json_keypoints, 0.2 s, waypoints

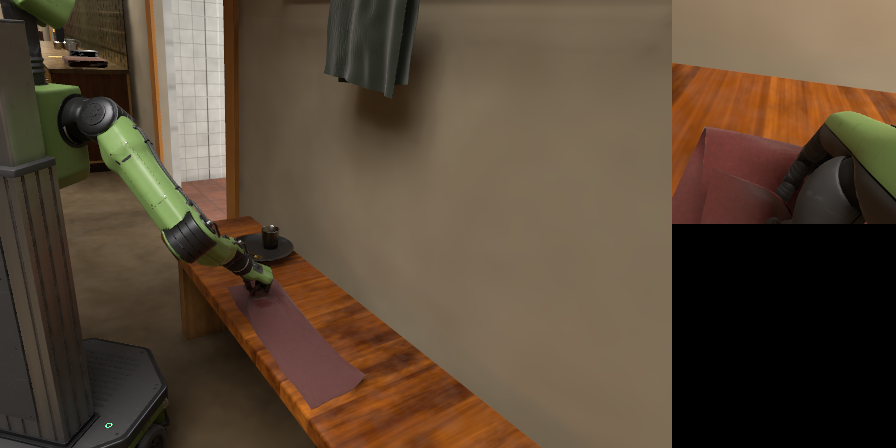R 331 -442 35, 32 23 -92, 49 -87 -5, 7, tips 16 31 123, 16 62 124, 6 43 72, -10 40 64. Camera -913 -887 796, 92 15 -37, 19 -98 7
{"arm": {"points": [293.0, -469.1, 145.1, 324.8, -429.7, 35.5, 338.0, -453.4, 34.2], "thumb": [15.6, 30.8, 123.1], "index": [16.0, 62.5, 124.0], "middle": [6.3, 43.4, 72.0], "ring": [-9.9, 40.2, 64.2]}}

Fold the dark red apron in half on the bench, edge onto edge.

{"arm": {"points": [307.1, -456.3, 145.9, 339.1, -419.0, 35.8, 351.7, -440.2, 35.0], "thumb": [15.5, 30.7, 123.3], "index": [15.9, 61.9, 123.7], "middle": [6.3, 43.4, 73.4], "ring": [-9.9, 40.2, 65.3]}}
